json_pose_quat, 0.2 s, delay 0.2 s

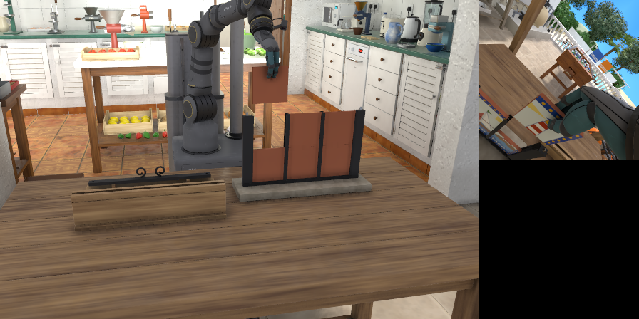R 475 152 1129, 5 0 -100, 100 0 5, 3, tips 13 29 104, 21 45 105, 6 46 105. Base. Camera 1632 -156 1339, -92 18 -36, 19 98 1
{"arm": {"position": [0.475, 0.152, 1.129], "rotation": [0.019, 0.706, 0.707, 0.020], "gripper": 0.003, "thumb": [0.013, 0.029, 0.104], "index": [0.021, 0.045, 0.105], "middle": [0.006, 0.046, 0.105]}, "base": [0.000, 0.000, 0.000]}

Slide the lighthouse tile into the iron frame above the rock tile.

{"arm": {"position": [0.476, 0.152, 1.111], "rotation": [0.018, 0.722, 0.692, 0.010], "gripper": 0.000, "thumb": [0.014, 0.042, 0.100], "index": [0.019, 0.039, 0.102], "middle": [0.005, 0.041, 0.103]}}
